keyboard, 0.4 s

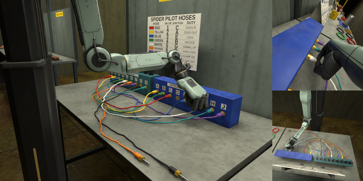R 276 364 879, 10 98 14, 60 5 -80, 0, tips 22 46 128, 25 64 130, 8 54 76, -13 52 67. Base. Camera 415, 0 29 96, 100 0 0

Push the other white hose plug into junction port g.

> a14 s10 z11 thumb -3 -30 12 index -5 32 12 middle 0 -1 9 ring 0 -4 11 B 1 0 0.1
